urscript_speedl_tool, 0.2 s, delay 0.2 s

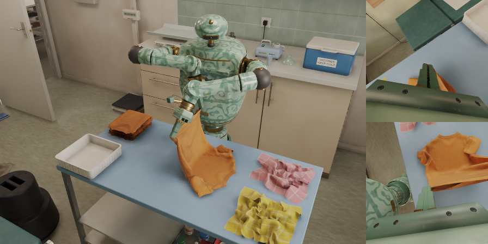R 76 761 1392, 22 96 -20, -48 -8 -87, 0. L -55 762 1133, -43 78 -44, -30 34 89, 3. Base. Camera 1001, -1 52 85, 100 2 0

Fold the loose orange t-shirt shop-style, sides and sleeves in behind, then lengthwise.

speedl(in_tool([-0.143, -0.007, 0.085, 0.04, -0.21, 0.00]), a=5) # right
rq_move(255) # right
speedl(in_tool([0.019, 0.117, 0.118, -0.08, 0.09, 0.00]), a=5) # left
rq_move(246) # left
set_base([0.000, 0.000, 0.00])
